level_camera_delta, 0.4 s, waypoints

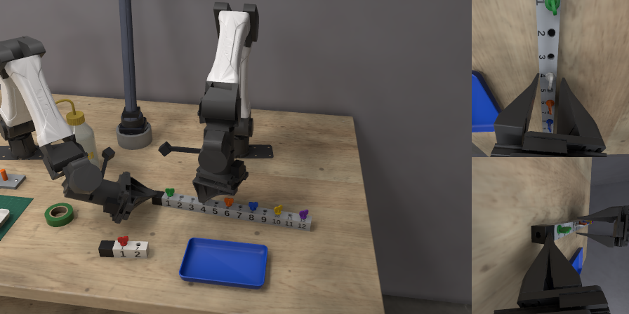R -191 678 831, 87 45 19, 44 -89 9, 0. L -65 665 810, 0 100 -1, 41 1 91, 32. Camera 710, 1 57 82, 100 -1 0

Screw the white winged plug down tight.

R500500499500501500500 L500500500500515500468
